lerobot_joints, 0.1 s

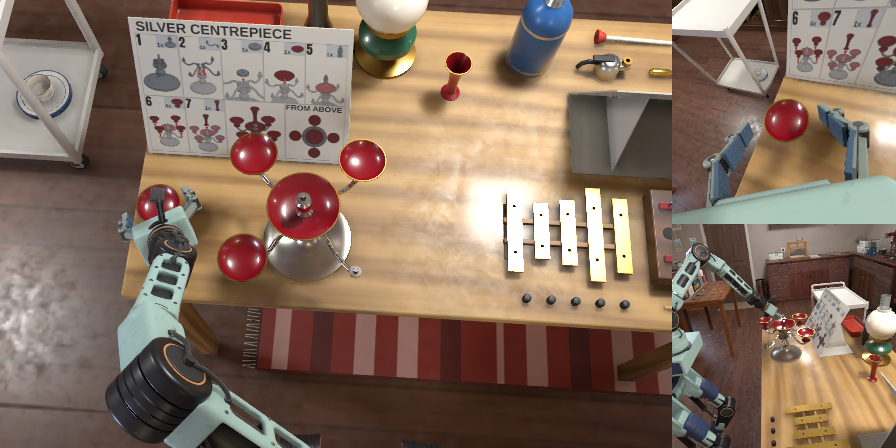R joints -66 49 -30 104 -24 -13 49, 562 428 88, 62 34 -71, 50 -87 2, 110. Torso joints 340. Base. Camera 69 57 1381, 35 2 -94, 7 -100 1
{"j1.pos": -65.9, "j2.pos": 49.4, "j3.pos": -30.2, "j4.pos": 103.7, "j5.pos": -24.3, "j6.pos": -12.7, "j7.pos": 49.4, "grip.pos": 80, "t1.pos": 340.3, "forward.pos": 0.0, "left.pos": 0.0, "turn_left.pos": 0.0}

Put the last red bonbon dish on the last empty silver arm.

{"j1.pos": -64.4, "j2.pos": 53.9, "j3.pos": -29.3, "j4.pos": 99.9, "j5.pos": -23.3, "j6.pos": -13.4, "j7.pos": 49.5, "grip.pos": 80, "t1.pos": 340.4, "forward.pos": 0.1, "left.pos": -0.2, "turn_left.pos": 0.0}
